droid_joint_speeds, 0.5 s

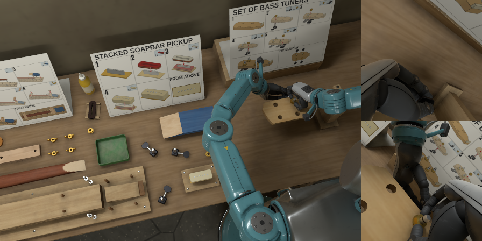R joints 101 34 -109 118 48 -66 85, 474 -86 152, 1 0 -100, 98 21 1, 9, tips 19 29 107, 18 62 109, 7 45 62. L joints 81 11 -95 55 129 -58 102, 520 -82 132, -25 -96 -12, -2 -12 99, 0, tips 15 -39 124, 23 -54 125, 6 -53 126. Torso joints 357. Base. Camera 57 444 1273, 36 -7 -93, -21 -98 0

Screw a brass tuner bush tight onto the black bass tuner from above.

[-0.02, -0.15, 0.04, -0.03, 0.04, -0.36, 0.43, 0.88, -0.002, -0.036, 0.017, -0.006, 0.036, 0.020, 0.000, 0.000, 0.000, 0.00, 0.00, 0.00, 0.00, 0.00, 0.00, 0.00, 1.00, 0.000, 0.000, 0.000, 0.000, 0.000, 0.000, 0.000, 0.000, 0.000, 0.001, 0.000, 0.000, 0.000]
